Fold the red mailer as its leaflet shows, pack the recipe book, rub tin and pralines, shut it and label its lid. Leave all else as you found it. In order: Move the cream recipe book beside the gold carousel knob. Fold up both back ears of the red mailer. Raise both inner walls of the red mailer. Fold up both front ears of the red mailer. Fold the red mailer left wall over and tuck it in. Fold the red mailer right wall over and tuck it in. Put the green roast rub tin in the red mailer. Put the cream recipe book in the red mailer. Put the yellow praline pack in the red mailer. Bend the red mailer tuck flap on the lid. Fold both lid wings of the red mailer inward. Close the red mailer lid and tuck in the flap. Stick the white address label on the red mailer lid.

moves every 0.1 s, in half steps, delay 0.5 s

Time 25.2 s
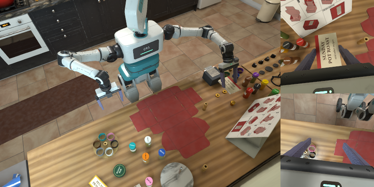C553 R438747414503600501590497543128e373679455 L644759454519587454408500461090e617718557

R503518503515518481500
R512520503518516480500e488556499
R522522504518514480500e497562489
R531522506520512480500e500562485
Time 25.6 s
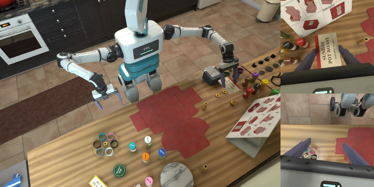C553 R436748413512599506594487531128e369685457 L644759454519587454408500461090e617718557

R541522508521508481500e509566482
R551520509521504481500e516566471
R560518509523500481500e526560463
R568512509520496485500e536550456
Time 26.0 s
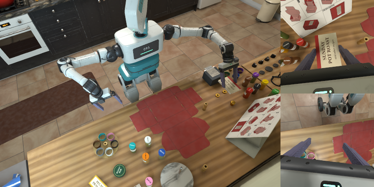C553 R437752414528595514594470516128e366697458 L644759454519587454408500461090e617718557

R574510509519494488500e543548453
R579506508517490490500e550536449
R580506502512488493500e557524447
R582506494505486497500e566512443
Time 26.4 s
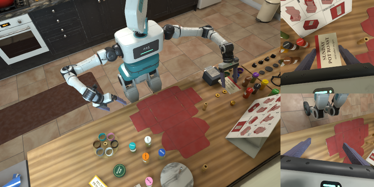C553 R446757415543586527589454504128e368711453 L644759454519587454408500461090e617717557

R582508488498484501500e573502442
R579508481493484504500e574490447
R574508476488486507500e577478450
R570506468483486510500e577470456
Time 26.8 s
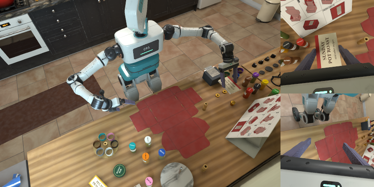C553 R462759417550576542584445500128e377722442 L644759454519587454408500461090e617718557

R565502465478488513500e576460462
R557498463474488514500e572452469
R548494459472488513500e568450476
R540490457474490514500e562448483 Le500498498
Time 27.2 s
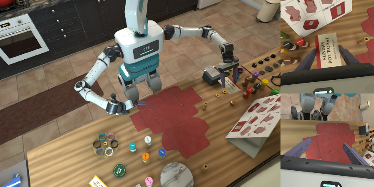C553 R480761415543576548583446510128e394722430 L644759454519587454408500461090e617718557

R534486457473494516500e554446491
R527482457474494514500e549448496
R521478458474494512500e544452499
R514478460476496512500e539458502
